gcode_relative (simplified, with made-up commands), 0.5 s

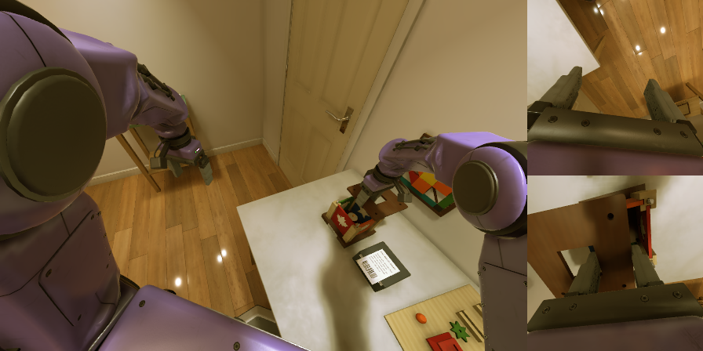R 583 -220 189, 0 1 -100, -61 79 1, 48. L 401 330 329, 0 0 -100, 0 100 0, 94. Base. Camera 126 23 715, 64 20 -74, 30 -95 0

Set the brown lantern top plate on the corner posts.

T1 G91 G1 X-29.9 Y35.0 Z-24.6 A0.0 B0.0 C1.0 S37.8
